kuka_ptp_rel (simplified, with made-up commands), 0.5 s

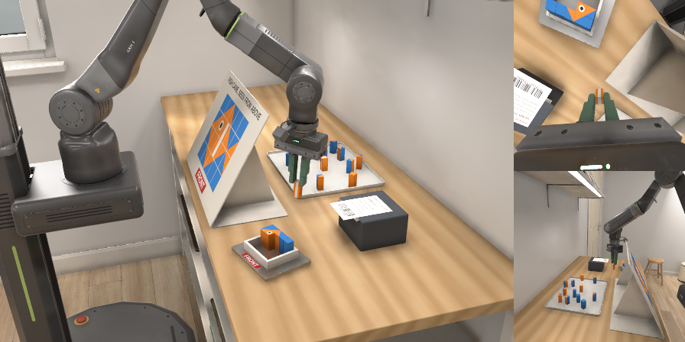R joints 24 48 77 3 59 -69, 525 -269 107, -5 7 -100, -68 73 9, 15. Torso joints 478. Base. Camera 163 -1298 650, 23 87 -43, 96 -27 -3

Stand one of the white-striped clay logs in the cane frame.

PTP_REL {A1 15.18, A2 2.42, A3 -5.50, A4 3.01, A5 7.04, A6 6.64}
GRIP(12.5)
